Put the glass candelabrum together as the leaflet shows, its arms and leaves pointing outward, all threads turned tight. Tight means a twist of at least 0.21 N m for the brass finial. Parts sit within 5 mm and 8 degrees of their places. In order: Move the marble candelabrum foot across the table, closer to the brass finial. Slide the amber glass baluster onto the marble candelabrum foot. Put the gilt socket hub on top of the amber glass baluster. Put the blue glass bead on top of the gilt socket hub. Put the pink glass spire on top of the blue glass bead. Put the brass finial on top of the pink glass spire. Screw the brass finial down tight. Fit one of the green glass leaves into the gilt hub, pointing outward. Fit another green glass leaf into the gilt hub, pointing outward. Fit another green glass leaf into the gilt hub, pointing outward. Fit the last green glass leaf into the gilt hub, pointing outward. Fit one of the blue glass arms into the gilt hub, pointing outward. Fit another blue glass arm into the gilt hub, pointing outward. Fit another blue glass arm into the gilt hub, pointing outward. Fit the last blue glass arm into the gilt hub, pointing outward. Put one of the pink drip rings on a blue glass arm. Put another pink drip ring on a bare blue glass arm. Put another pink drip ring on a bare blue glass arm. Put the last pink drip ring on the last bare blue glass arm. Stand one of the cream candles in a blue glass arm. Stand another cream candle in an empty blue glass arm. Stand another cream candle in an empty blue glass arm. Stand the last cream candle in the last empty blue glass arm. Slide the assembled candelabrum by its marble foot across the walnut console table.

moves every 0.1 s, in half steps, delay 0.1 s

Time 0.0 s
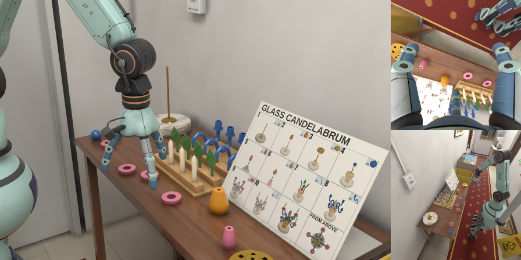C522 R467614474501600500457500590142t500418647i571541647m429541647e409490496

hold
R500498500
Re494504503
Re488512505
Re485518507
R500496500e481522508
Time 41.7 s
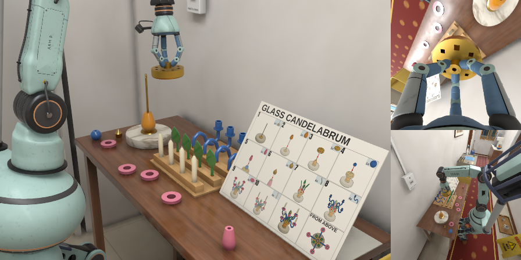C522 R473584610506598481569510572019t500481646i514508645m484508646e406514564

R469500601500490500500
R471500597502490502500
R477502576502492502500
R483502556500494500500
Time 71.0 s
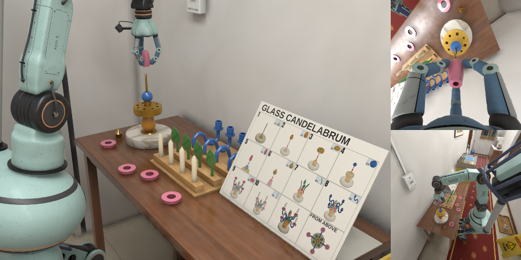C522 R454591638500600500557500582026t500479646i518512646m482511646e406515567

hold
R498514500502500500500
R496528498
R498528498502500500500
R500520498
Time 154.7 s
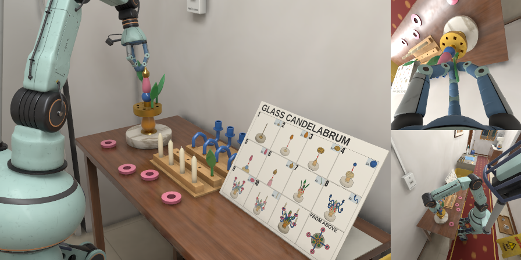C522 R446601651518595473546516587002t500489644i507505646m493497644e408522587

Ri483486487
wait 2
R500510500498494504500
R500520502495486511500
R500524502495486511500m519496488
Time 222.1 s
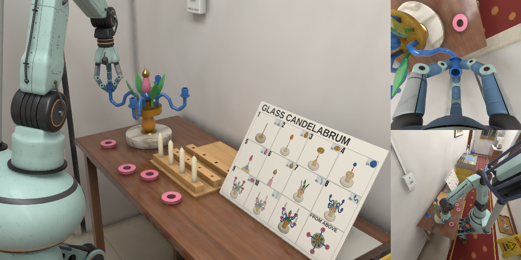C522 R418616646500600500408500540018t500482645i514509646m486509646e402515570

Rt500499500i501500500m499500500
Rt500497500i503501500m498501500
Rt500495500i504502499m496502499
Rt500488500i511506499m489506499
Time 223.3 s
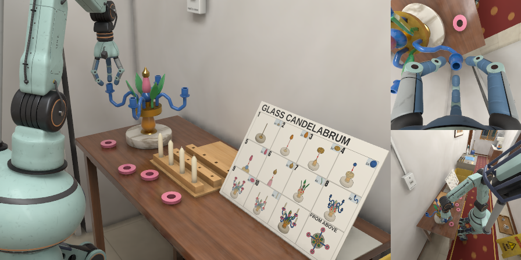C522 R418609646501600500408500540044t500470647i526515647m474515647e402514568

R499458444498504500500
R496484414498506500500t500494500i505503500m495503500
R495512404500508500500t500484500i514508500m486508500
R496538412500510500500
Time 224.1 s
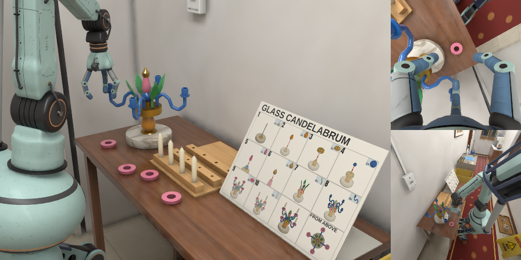C522 R417618619500600500413500550075t500454647i540523647m461523647e396511546

R498600482500508500500
R499596484500506500500
R499592494500506500500
R501588506502506500500
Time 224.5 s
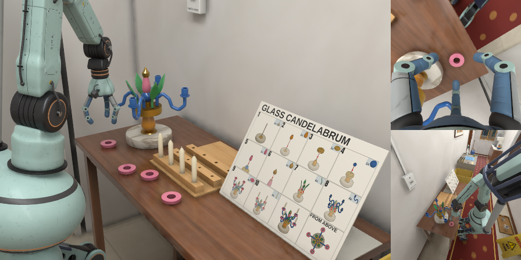C522 R416642616500600499416500555076t500454647i540523647m461523647e401513563

R501570528502504500500
R500550544
R500532544
R501520532
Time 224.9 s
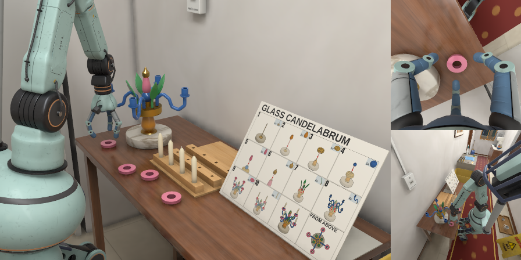C522 R417654624500600499417500556076t500454647i540523647m460523647e406518578

R502510518
R501504510
hold
hold
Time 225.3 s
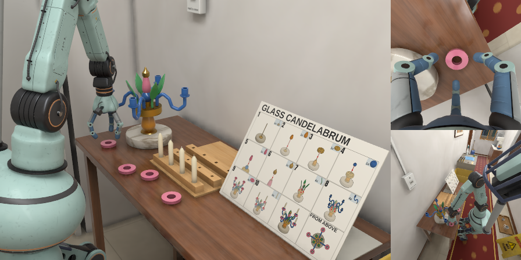C522 R417655626500600500417500556076t500454647i540523647m461523647e407519581

R500500500
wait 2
R496524502
R494546505t500505500i495498500m504497500
R496546504
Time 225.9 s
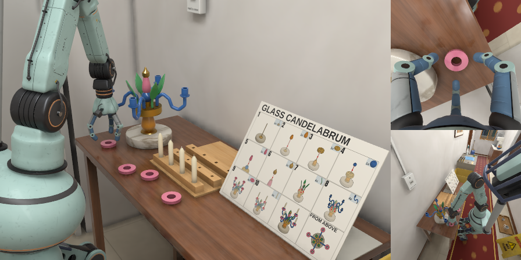C522 R416659627500600500417500556076t500454647i540523647m461523647e408520583

R498534500t500505500i495497500m504497500
R500520498t500505500i495497500m505498500
Rt500505500i495497500m505498500
Rt500505500i495497500m505498500
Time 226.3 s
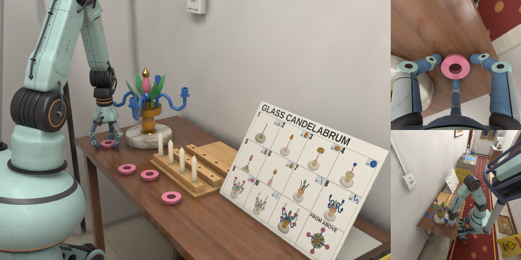C522 R416665627500600500417500556061t500462647i533519647m466520647e410524590

Rt500505500i495497500m504497500
R500502500t500505500i495497500m504497500
Rt500501500i495497500m500499500
Rt500506498i491495497m508495497
Rt500513496i483490493m517490494
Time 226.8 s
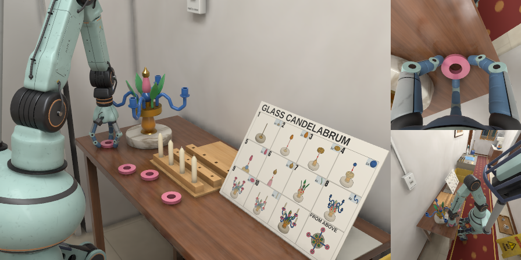C522 R416665627500600500417500556055t500465647i530517647m468518647e410524590

Rt500519493i477487489m524487490
Rt500518494i478487490
hold
Rm522487491
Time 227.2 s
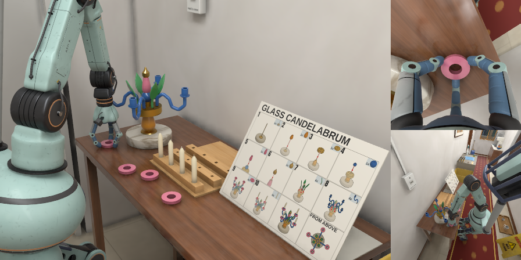C522 R416666627500600500417500556051t500466646i528516646m470517646e410524590

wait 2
R494482497
R485464493
R466458485
R452456482
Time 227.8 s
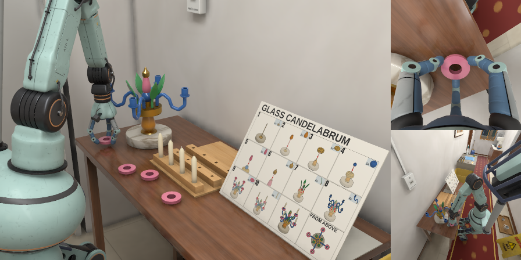C522 R412659625500600500418500557051t500466646i528516646m470517646e407521584

R455440496
R469424513
R481414528
R488408539
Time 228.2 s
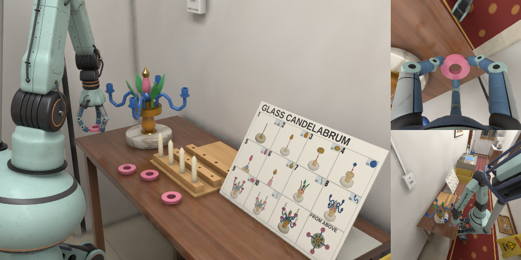C522 R405644627500600500417500556051t500466646i528516646m470517646e402515571

R492408543
R492408543
R492408541
R492408543
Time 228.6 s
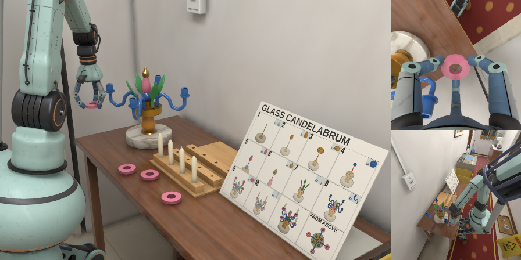C522 R403623636500600500417500556051t500466646i528516646m470517646e400513563

R492408543
R494412541500504500500
R505422536500526498500
R519438528498548498500
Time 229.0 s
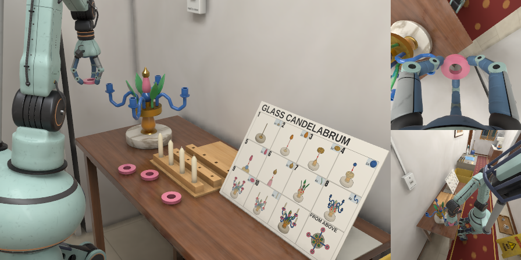C522 R402604644500600500422500563051t500466646i528516646m470517646e400513562

R528464518500562498500
R533484509500572498500
R536494503500574498500
R536498501500572498500
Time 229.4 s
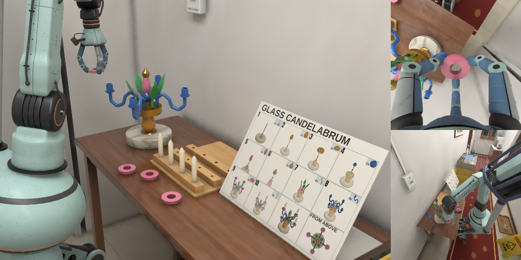C522 R407599646501600499457501590051t500466646i528516646m470517646e400513563

R534500499500570496500
R532500499502568496500
R524500500502552496500
R518500500500536498500
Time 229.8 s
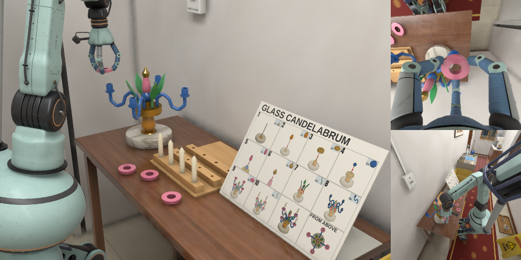C522 R415599646502600499510501599051t500466646i528516646m470517646e401513564

R510500501500520498500
R504500500500510500500
hold
hold
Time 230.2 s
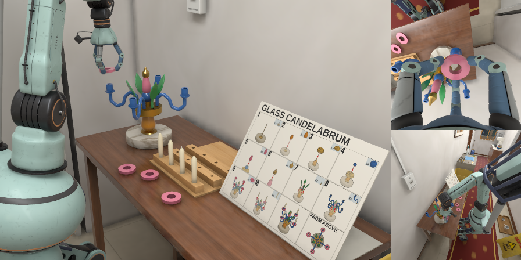C522 R417599646502600498521501598051t500466646i528516646m470517646e401513565

hold
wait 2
R502520502
R502542502
R502544502498500500500
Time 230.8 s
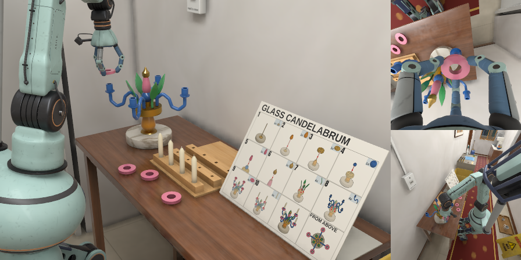C522 R417602646502600498520501598051t500466646i528516646m470517646e401513565

R500532500
R500522500
R500516500
R500512500
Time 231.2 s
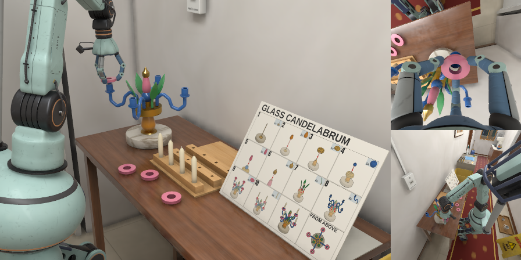C522 R417609647502600498521502598051t500466646i528516646m470517646e402514568

R500508500
R500508500
R500508500
hold
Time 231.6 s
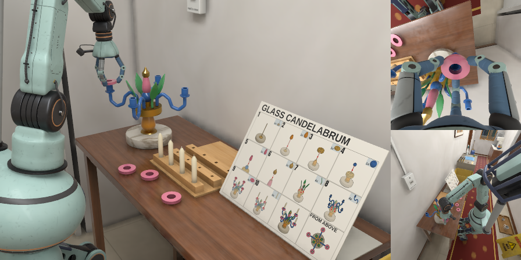C522 R417611647502600498520502598051t500466646i528516646m470517646e402515570

hold
hold
R500506500
R500514500
R500516500
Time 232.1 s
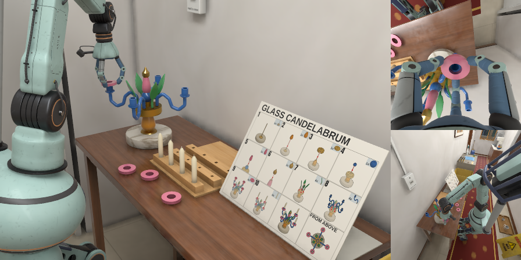C522 R417612647502600498520502598051t500466646i528516646m470517646e402515570

R500516498
R500516498
R500514500t500513496i483491494m516490495
R500508500t500505499i494497499m506496499
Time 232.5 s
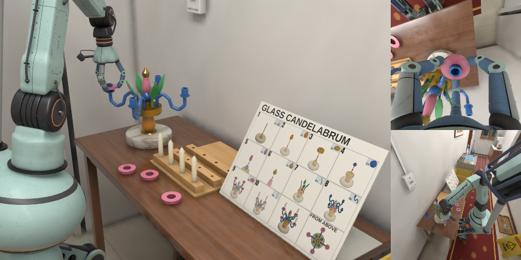C522 R417616647502600498520502598051t500466646i528516646m470517646e402515571

Rt500499500i501500500m499500500
Rt500497500i503501500m498501500
Rt500495500i504502500m496502500
Rt500491500i509506500m492505500
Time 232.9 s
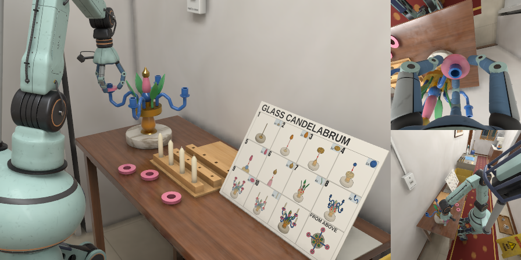C522 R417617647502600498520502598057t500463646i531518647m468519647e402515571

Ri508505500m494504500
Rt500496500i505503500m496502500
Rt500499500
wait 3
R500474500
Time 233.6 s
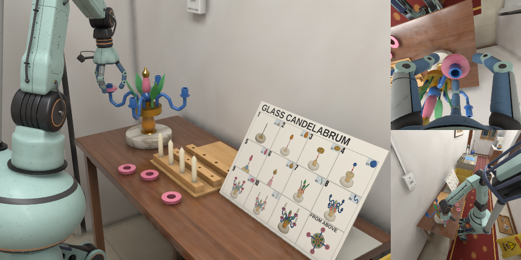C522 R417617647502600498520502598072t500456646i538522647m462522647e402515571

R502446498
R501432486500502502500
R501432468500506502500t500498500i502501500m498501500
R504448435500512500500
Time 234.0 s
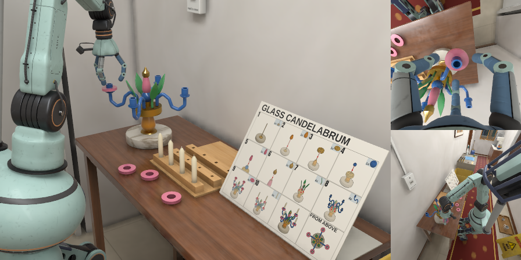C522 R417605644501600498522502598072t500456646i538522647m462522647e401513564

R507466407500516500500
R510480393500518500500m499501500
R512488390500520500500
R518500394498520500500
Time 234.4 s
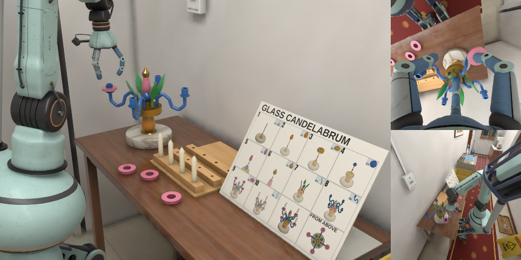C522 R419599627501600499531501595075t500454646i539523647m460523647e397511548

R527512397498520500500
R537526402498520500500
R546538407498520498500
R551548417498520498500
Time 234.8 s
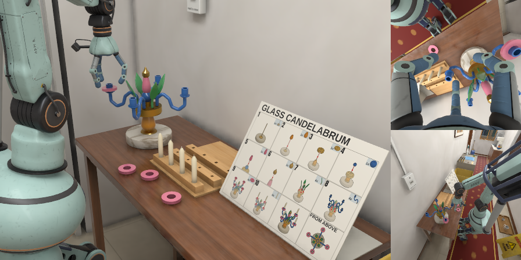C522 R425601605501600499545500589075t500454646i539523647m460523647e385511533

R553554423500520500500
R557558422500520500500
R557558422498518498500
R555556423498518498500
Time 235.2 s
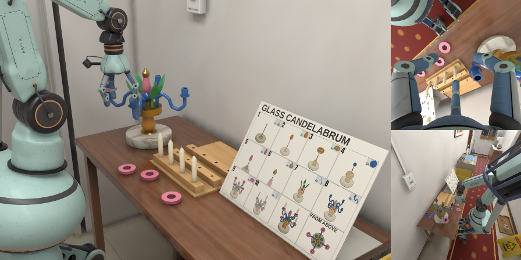C522 R436612588500600500558500581075t500454646i539523647m460523647e376511539

R555556423498520498500
R555556423498520498500
R557556422500518498500
R557558422500518498500
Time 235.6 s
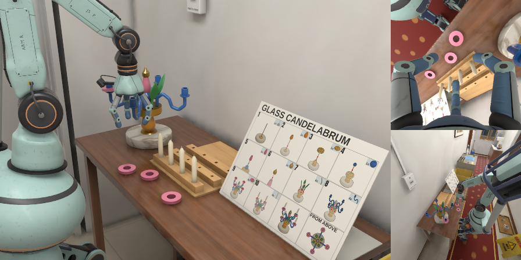C522 R450625569500600500570500571076t500454646i539523647m460523647e385511554

R557558420498518498500
R557558422498520498500
R557558420498520498500
R557558422498518498500
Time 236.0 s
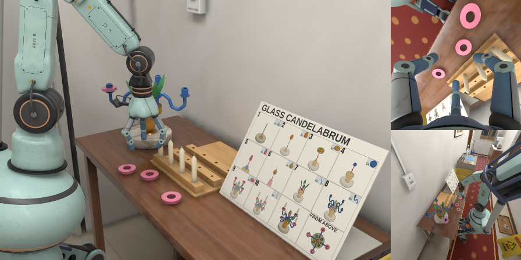C522 R463638553500600500580500561076t500454646i539523647m460523647e405513558

R557558422498518498500
R555556423498518500500
R551554427500518500500
R543544440500516498500
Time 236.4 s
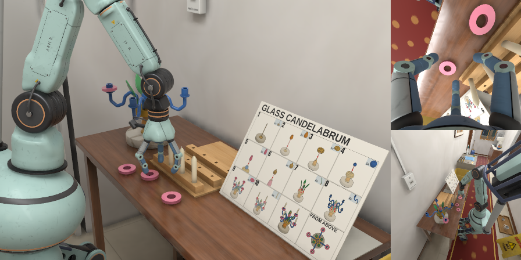C522 R475650536499600500587501550076t500454646i539523647m460523647e427519553

R530532457498510498500
R516518478498506498500
R507508491
hold
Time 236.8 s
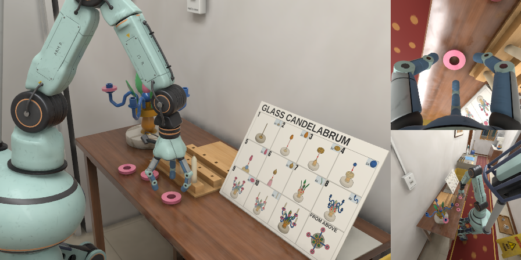C522 R481655529500600500590500543076t500454646i539523647m460523647e434523549

R500502498
hold
hold
hold
R500524498
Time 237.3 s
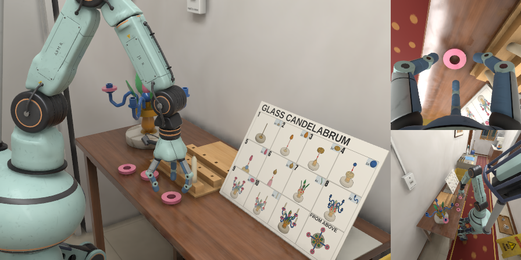C522 R481656528500600500590500543076t500454646i539523647m460523647e434523549

R500546496t500505500i496497500m504498500
R500548496
R500534498t500505500i495497500m504498500
R500518500t500505500i495498500m504497500
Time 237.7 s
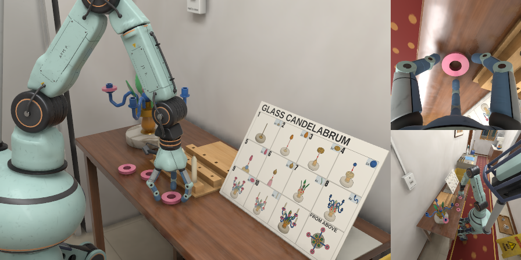C522 R481665528500600500590500543067t500459646i536520647m463521647e441527548

R500506500t500505500i495498500m504497500
R500502500t500505500i495497500m504497500
Rt500505500i495497500m504498500
Rt500505500i495497500m504498500
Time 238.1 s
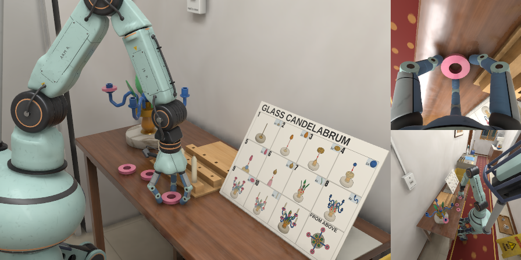C522 R481665528500600500590500543057t500465647i531518647m467519647e441528547

Rt500505500i495497500m505498500
Rt500499500i499499500m504498500
R500504500t500503499i495497498m504498499
Rt500510497i486492495m512493496
Rt500518494i478488491m520489492
Rt500519493i477487490m522487491
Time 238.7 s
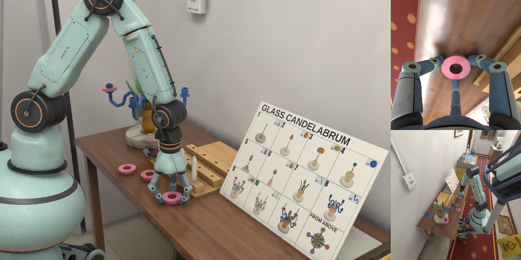C522 R481665528500600500590500543051t500467646i529517646m470517646e441528548

hold
Rt500517494i478486491
hold
R500498500
R500478500
R498454504
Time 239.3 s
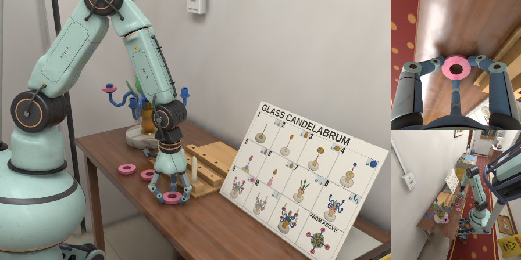C522 R481665528500600500590500543050t500468646i528517646m470517646e441528548

R488434521500496500500
R480426542500492500500
R473428557500492502500
R470428567502490502500
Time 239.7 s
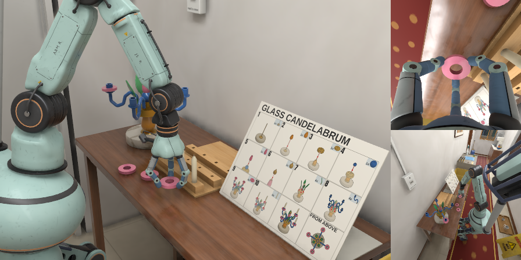C522 R478651534501600500589499546050t500468646i528517646m470517646e425518554

R468430569502490500500
R466428569502490500500
R466428571502488502500
R466430571502488502500
